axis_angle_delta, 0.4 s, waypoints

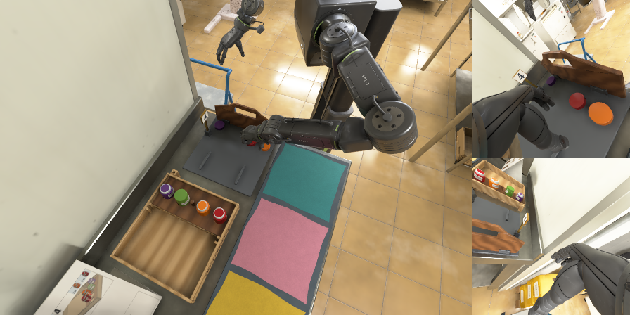R 378 -29 223, 0 0 -100, 92 39 0, 81, tips 13 -10 103, 18 89 104, 3 90 105, -11 90 102, -24 88 86. L 317 312 100, 1 0 -100, -68 73 0, 56, tips 13 -5 105, 20 -73 105, 5 -73 105, -8 -34 55, -18 -33 50. Base. Camera 381 839 857, 0 -53 -85, -100 5 -3

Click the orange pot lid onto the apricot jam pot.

right position: 0.0 0.0 0.0
left position: -4.9 -3.9 -3.2; rotation: -0.01 0.05 -1.00 10.8; gripper: 5.6; thumb: 0.0 0.0 0.0; index: 0.0 0.0 -0.1; middle: 0.0 0.0 0.0; ring: 0.0 0.0 0.0; little: 0.0 0.0 0.0
base: 0.0 0.0 0.0
